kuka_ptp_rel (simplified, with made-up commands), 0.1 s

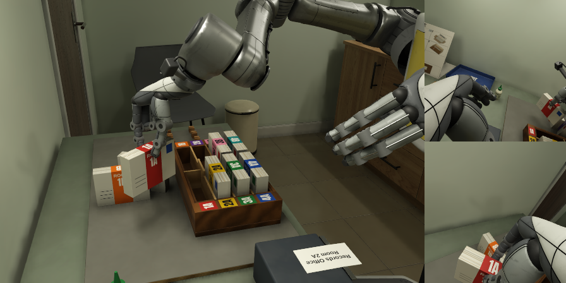R joints 108 14 -92 77 73 -85 132, 718 149 173, 14 18 -97, 77 -64 -1, 11, tips 15 30 134, 17 67 135, 7 48 68, -11 46 60. L joints 56 146 -52 144 -79 23 -82, 392 324 290, 45 -59 -67, -73 -68 10, 104, tips 9 10 133, 25 -112 135, 6 -113 135, -11 -113 131. Torso joints 607. Base. Camera 598 803 484, 0 -91 -42, -100 0 0

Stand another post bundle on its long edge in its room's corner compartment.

R: PTP_REL {A1 0.32, A2 2.17, A3 0.48, A4 2.68, A5 -0.25, A6 1.87, A7 -2.60}
R: GRIP(0.0)
L: PTP_REL {A1 -0.01, A2 -0.01, A3 0.06, A4 -0.02, A5 0.05, A6 0.04, A7 -0.01}
